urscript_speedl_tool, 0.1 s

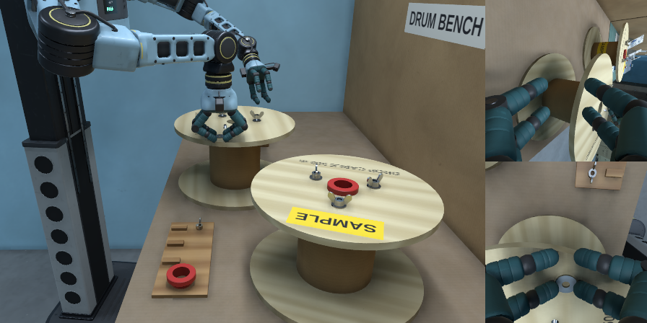R -53 323 862, 0 100 0, -100 0 -8, 12, tips 19 -14 109, 19 15 109, -19 15 109, -19 -15 109. L 68 294 1234, 24 54 -81, 5 -84 -55, 38, tips 19 27 131, 19 -27 131, -19 -27 131, -19 27 131. Base. Camera 1299, 0 40 92, 100 0 0

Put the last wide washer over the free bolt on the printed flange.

speedl(in_tool([-0.001, -0.001, -0.016, 0.00, 0.00, 0.00]), a=5) # right
rq_move(255) # right
set_thumb([0.000, 0.047, -0.031]) # right
set_index([0.000, -0.077, -0.060]) # right
set_middle([0.000, -0.076, -0.051]) # right
set_ring([0.000, 0.067, -0.051]) # right
speedl(in_tool([0.000, 0.000, 0.000, 0.00, 0.00, 0.00]), a=5) # left
rq_move(168) # left
set_thumb([0.000, 0.000, 0.000]) # left
set_index([0.000, 0.000, 0.000]) # left
set_middle([0.000, 0.000, 0.000]) # left
set_ring([0.000, 0.000, 0.000]) # left
set_base([0.000, 0.000, 0.00])
